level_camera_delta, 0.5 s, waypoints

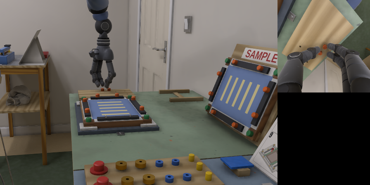R -159 280 1365, 0 100 0, -76 0 64, 20, tips 0 -22 177, 15 20 178, -15 21 178. Base. Camera 339, 1 23 97, 100 -3 0

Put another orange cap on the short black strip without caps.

R499520499500500500501t500499500i500500500m500500500 B500500500
